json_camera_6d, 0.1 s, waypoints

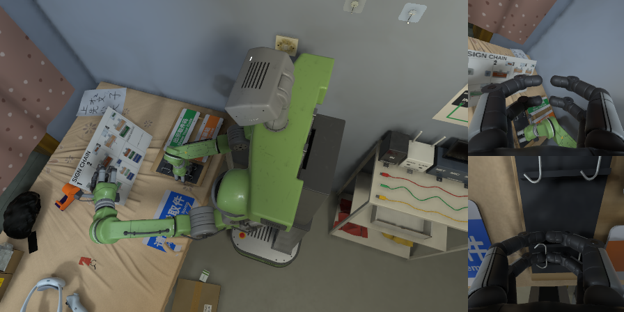R -257 99 1522, 5 42 91, 34 -86 38, 0, tips 18 -7 131, 18 7 131, -18 8 131, -18 -8 131. L -475 52 1036, -34 -70 63, 55 -69 -48, 11, tips 18 13 130, 18 -13 131, -18 -13 131, -18 13 131. Base. Camera 1416, -7 -42 -90
{"right": {"position": [-0.257, 0.099, 1.522], "rotation": [-0.940, -0.285, 0.189, 0.338, -0.861, 0.380], "gripper": 0.000, "thumb": [0.018, -0.007, 0.131], "index": [0.018, 0.007, 0.131], "middle": [-0.018, 0.008, 0.131], "ring": [-0.018, -0.008, 0.131]}, "left": {"position": [-0.475, 0.052, 1.036], "rotation": [-0.767, -0.183, -0.615, 0.547, -0.688, -0.477], "gripper": 0.011, "thumb": [0.018, 0.013, 0.130], "index": [0.018, -0.013, 0.131], "middle": [-0.018, -0.013, 0.131], "ring": [-0.018, 0.013, 0.131]}, "base": [0.000, 0.000, 0.000]}

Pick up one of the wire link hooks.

{"right": {"position": [-0.258, 0.098, 1.523], "rotation": [-0.940, -0.288, 0.185, 0.339, -0.860, 0.383], "gripper": 0.000, "thumb": [0.018, -0.007, 0.129], "index": [0.018, 0.005, 0.129], "middle": [-0.018, 0.005, 0.129], "ring": [-0.018, -0.004, 0.129]}, "left": {"position": [-0.476, 0.052, 1.037], "rotation": [-0.765, -0.183, -0.617, 0.547, -0.690, -0.474], "gripper": 0.010, "thumb": [0.018, 0.013, 0.130], "index": [0.018, -0.013, 0.131], "middle": [-0.018, -0.013, 0.131], "ring": [-0.018, 0.013, 0.131]}, "base": [0.000, 0.000, 0.000]}
